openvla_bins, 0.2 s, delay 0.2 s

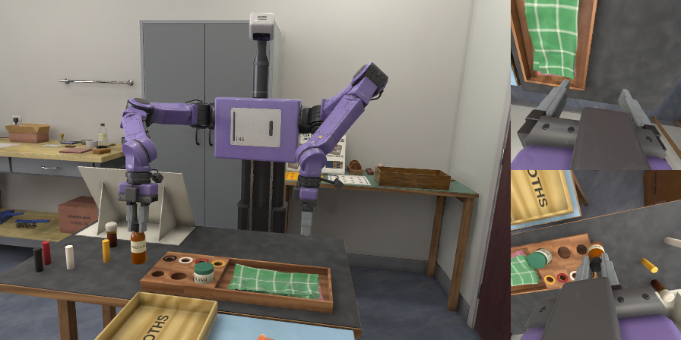R -325 158 987, -5 100 6, -99 -6 15, 22. L 156 167 1093, -3 98 21, 16 -20 97, 94. Base. Camera 533, 3 -98 -20

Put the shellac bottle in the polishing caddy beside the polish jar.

157 133 127 128 128 128 0 128 128 128 128 128 128 254 128 128 128
